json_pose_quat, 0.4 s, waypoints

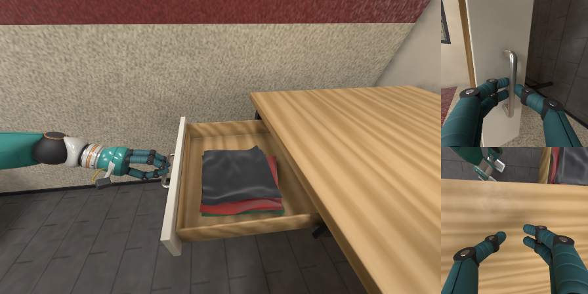R 298 -252 942, 13 11 -99, 81 57 17, 28, tips 0 -23 146, 12 22 146, -12 22 147. L 358 300 716, 47 -74 -47, -25 40 -88, 6, tips 0 7 144, 12 -16 146, -12 -16 146. Base. Head 25 42. Camera 184 36 1049, 67 32 -67, 42 -91 0
{"right": {"position": [0.298, -0.252, 0.942], "rotation": [0.034, 0.459, 0.884, 0.078], "gripper": 0.028, "thumb": [0.000, -0.023, 0.146], "index": [0.012, 0.022, 0.146], "middle": [-0.012, 0.022, 0.147]}, "left": {"position": [0.358, 0.300, 0.716], "rotation": [0.144, -0.238, 0.824, -0.494], "gripper": 0.006, "thumb": [0.000, 0.007, 0.144], "index": [0.012, -0.016, 0.146], "middle": [-0.012, -0.016, 0.146]}, "base": [0.000, 0.000, 0.000], "head": [0.437, 0.731]}

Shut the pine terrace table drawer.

{"right": {"position": [0.299, -0.251, 0.942], "thumb": [0.000, -0.024, 0.146], "index": [0.012, 0.023, 0.147]}, "left": {"position": [0.445, 0.163, 0.714], "rotation": [0.143, -0.238, 0.826, -0.491], "gripper": 0.000, "thumb": [0.000, -0.011, 0.134], "index": [0.012, -0.001, 0.140], "middle": [-0.012, 0.000, 0.140]}}
